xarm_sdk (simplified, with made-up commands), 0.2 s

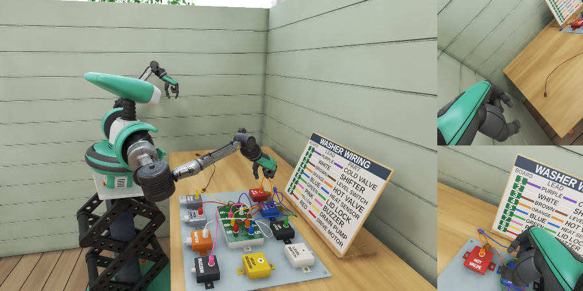R 473 -467 150, 11 31 -95, 94 -35 0, 16, tips 15 25 124, 15 69 126, 6 43 74, -10 41 66, -21 39 60. L 423 386 380, 0 -1 -100, -85 52 0, 16, tips 15 -25 124, 16 -68 125, 7 -43 74, -10 -40 65, -21 -39 60. Base. Camera -155 -1183 594, 48 82 -32, 86 -51 0
right.set_servo_cartesian([473.4, -467.5, 149.6, -179.7, -19.0, 69.4])
right.set_gripper_position(143)
right.move_thumb(15.2, 25.1, 124.1)
right.move_index(15.1, 69.0, 125.9)
right.move_middle(6.5, 43.4, 73.7)
right.move_ring(-9.6, 40.6, 66.2)
right.move_little(-21.5, 39.3, 59.6)
left.set_servo_cartesian([422.6, 386.0, 379.5, -179.9, -0.4, -121.6])
left.set_gripper_position(140)
left.move_thumb(15.2, -25.1, 124.1)
left.move_index(15.5, -68.3, 125.1)
left.move_middle(6.5, -43.4, 73.9)
left.move_ring(-9.5, -40.2, 65.5)
left.move_little(-21.4, -38.9, 59.9)
base.move(0.0, 0.0, 0.0)

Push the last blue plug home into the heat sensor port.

right.set_servo_cartesian([534.2, -448.0, 129.6, -179.9, -23.6, 65.3])
right.set_gripper_position(142)
right.move_thumb(15.2, 25.5, 124.1)
right.move_index(15.5, 68.8, 125.3)
right.move_middle(6.4, 43.5, 73.9)
right.move_ring(-9.6, 40.6, 66.3)
right.move_little(-21.2, 39.1, 59.2)
left.set_servo_cartesian([422.6, 386.3, 379.7, -179.9, -0.4, -121.6])
left.set_gripper_position(137)
left.move_thumb(15.7, -25.9, 124.4)
left.move_index(15.2, -68.8, 125.1)
left.move_ring(-9.5, -40.2, 65.2)
left.move_little(-21.2, -38.9, 60.0)
base.move(0.0, 0.1, 0.0)
